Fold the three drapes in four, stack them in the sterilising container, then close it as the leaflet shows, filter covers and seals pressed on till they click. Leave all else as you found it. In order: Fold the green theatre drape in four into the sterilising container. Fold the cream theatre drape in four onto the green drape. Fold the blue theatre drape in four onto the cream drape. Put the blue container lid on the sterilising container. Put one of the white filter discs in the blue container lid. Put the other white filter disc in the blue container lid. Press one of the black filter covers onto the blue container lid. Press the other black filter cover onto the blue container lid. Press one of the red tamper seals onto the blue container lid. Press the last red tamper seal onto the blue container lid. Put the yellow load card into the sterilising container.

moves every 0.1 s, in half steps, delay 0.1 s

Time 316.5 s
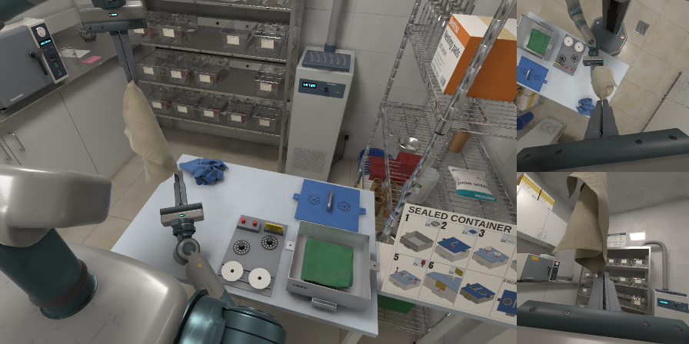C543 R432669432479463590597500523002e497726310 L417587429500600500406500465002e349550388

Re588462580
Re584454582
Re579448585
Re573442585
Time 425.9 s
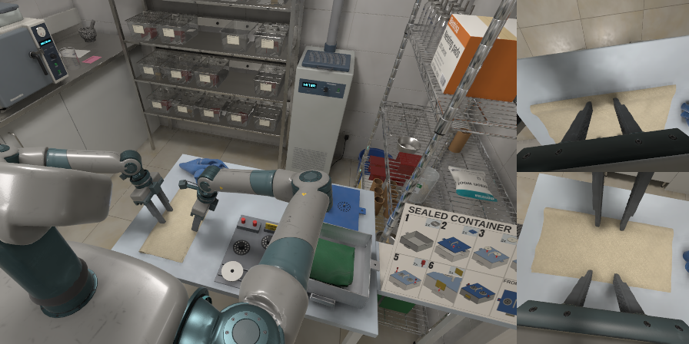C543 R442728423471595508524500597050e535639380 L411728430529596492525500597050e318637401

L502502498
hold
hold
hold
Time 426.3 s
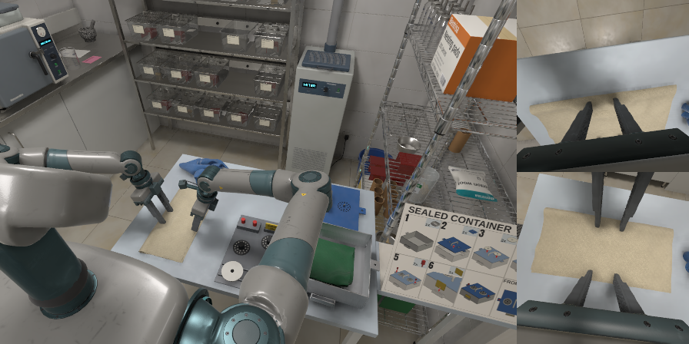C543 R442728423471595507524500597050e534639380 L411728430529596493525500597050e318638401

hold
R502506496 L502502498
L502504498
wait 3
R502504498
hold
hold
R502504496500500500493 L502504498500500500493
hold
R500506498500500500493
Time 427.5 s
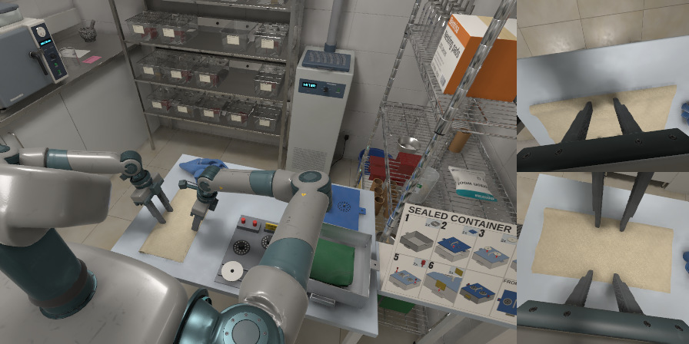C543 R442728423471595507524500597043e534639380 L411728430529596493525500597048e318638401

L502504496500500500493
R502504498500500500493
L502504498500500500493
R502506498500500500493
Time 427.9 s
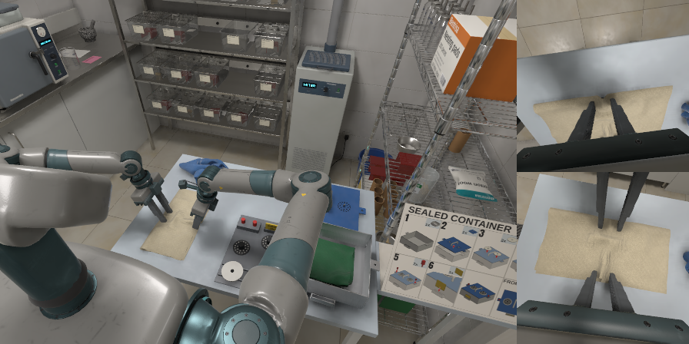C543 R442728423471595507524500597029e534640380 L411728430529596493525500597036e318638401

L500504498500500500493
R502506496500500498493
L500506496500500500493
R502506496500500500494
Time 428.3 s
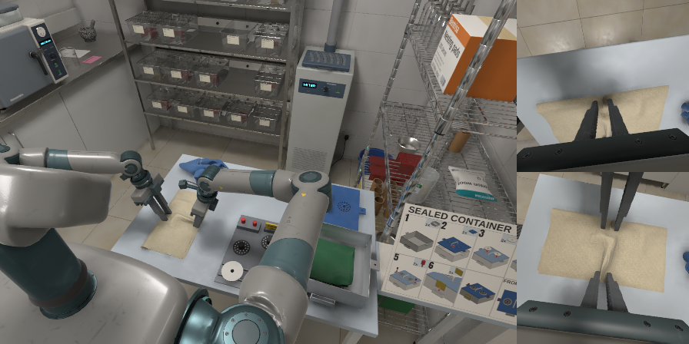C543 R442728423471595507524500597015e534640380 L411728430529595493525500597022e318638401

L500504496500500502494
R502506496500500500496
L502506498500500500497
R502506498500500498497
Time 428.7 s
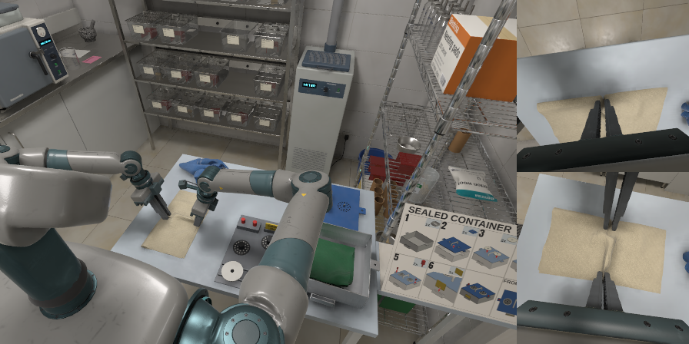C543 R442728423471595508524499597005e534640380 L411728430529596493525500597010e318638401

L500504496500500500497
hold
R502504496498500500504 L500506496
hold
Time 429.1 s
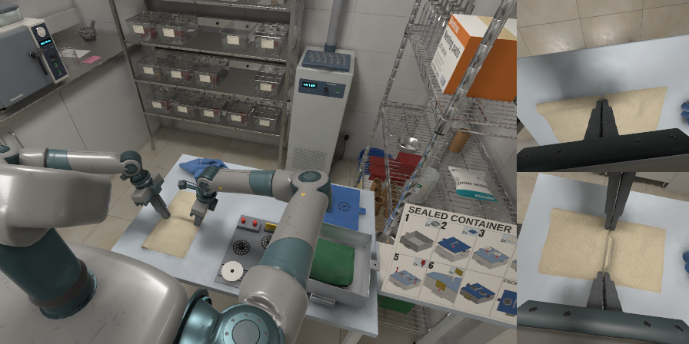C543 R442728423471596508524499597004e534639381 L411728431529595493525500597002e318638401

R502506496
L500506496498500500504
hold
hold
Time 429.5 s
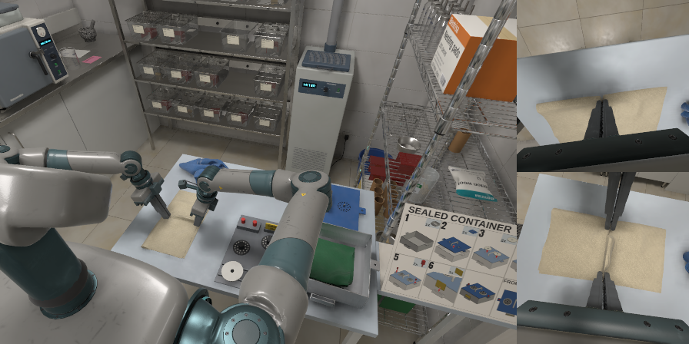C543 R442728423471595508524500597004e534639380 L411728431529595493525500597002e318638401

hold
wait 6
R502494496 L500492496500500502500
R502480496 L500480496
R502468498500502498500 L498468496
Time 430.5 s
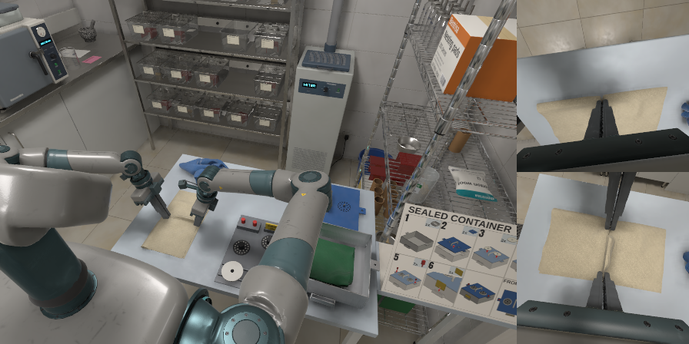C543 R442728423471595507524500597004e534639380 L411728430529595492525500597002e318638401

R502458498 L498458496
R502454496500502500500 L498454496500500502500
R502454496 L500454496
R504450498 L500452498
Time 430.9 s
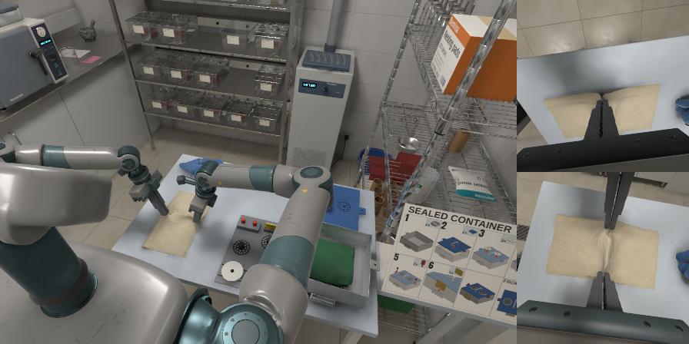C543 R442722422472596508525500597004e535636381 L411722430528596493525500597002e317635401

R504446498 L502446500
R502442496 L502440500
R502438496 L500438496
R502436498 L500438496
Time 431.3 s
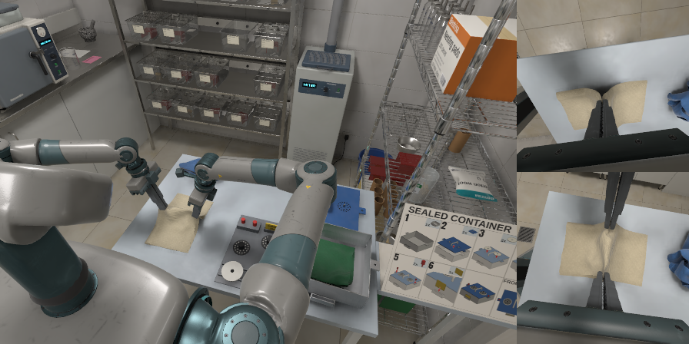C543 R442714422472596507525500597004e536631381 L411713430528596492525501597002e316632401

R502438498 L500438496
R502438498 L502438498e502470504
R502438496 L502438498
R502438496 L502438498
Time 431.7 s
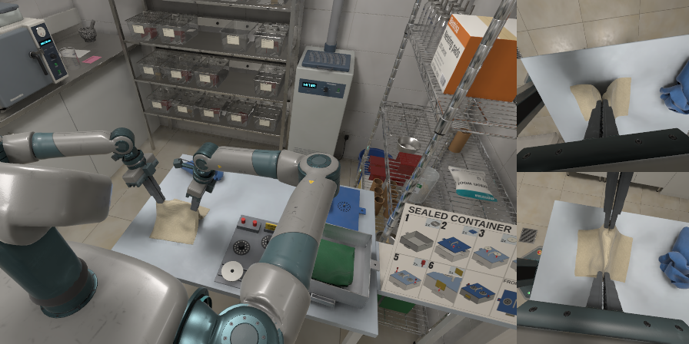C543 R442704422472596507525500597004e537626381 L411704430528596492525500597002e315628400

R502438498e494460503 L502438498
R500438498 L502436498
R500438498 L502438498
R500438496 L500438496
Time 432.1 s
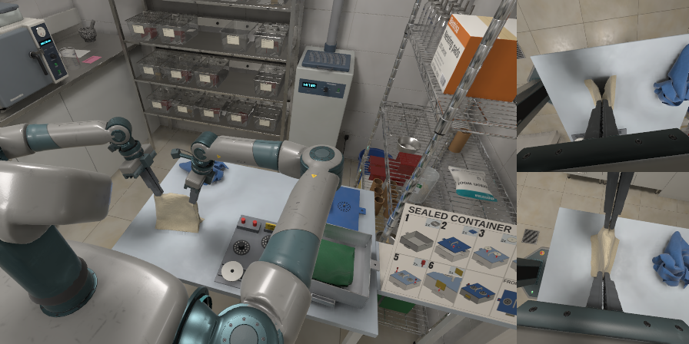C543 R442695423472596507525500597004e537619381 L411695430528596492525500597002e315623400

R502442496 L502442498
R502456496 L500456498
R502474496 L502474498
hold
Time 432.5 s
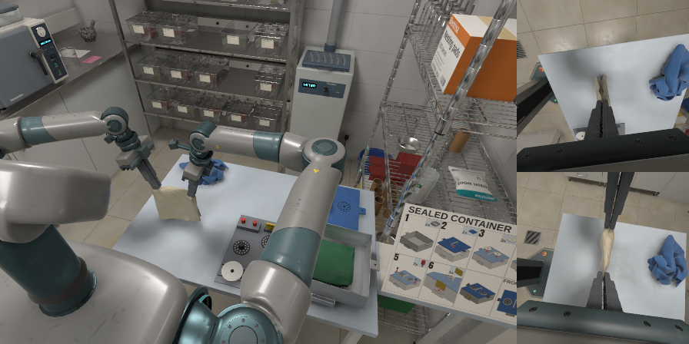C543 R442686422472596507525500597004e538614380 L411686430528596492525500597002e315619400

hold
hold
hold
hold
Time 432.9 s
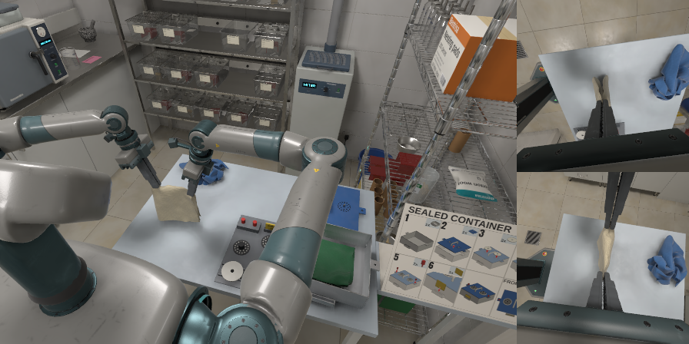C543 R442685422472596507525500597004e538613380 L411685430528596492525501597002e315619400

hold
hold
hold
hold
